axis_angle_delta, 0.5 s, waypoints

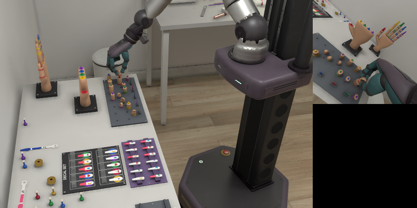R 455 -310 831, 0 1 -100, 99 -14 0, 10, tips 15 32 124, 24 57 125, 6 57 125, -10 42 57, -22 41 52. Base. Camera 923 954 1629, -37 -72 -58, -89 45 1

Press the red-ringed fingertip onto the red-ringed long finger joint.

position: 0.1 0.0 -0.8; gripper: 0.0; thumb: 0.0 0.7 -0.2; index: 0.0 -0.3 -0.1; middle: 0.0 -0.3 -0.1; ring: 0.0 0.0 0.0; little: 0.0 0.0 0.0
